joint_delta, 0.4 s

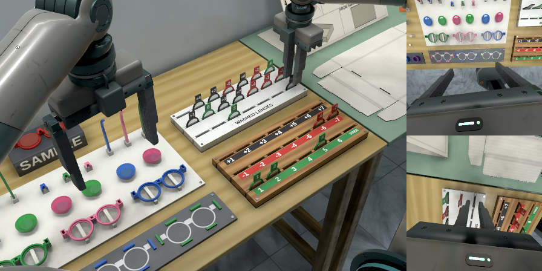R joints 88 52 -87 95 -91 92 -41, 632 -355 39, 0 0 -100, -99 11 0, 26. L joints 115 48 -87 111 114 -103 67, 511 246 264, 0 0 -100, 0 -100 0, 128. Torso joints 607. Base. Camera 49 437 771, 56 -45 -70, -66 -75 -5

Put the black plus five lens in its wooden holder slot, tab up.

R500502498501499498500474 B500500500
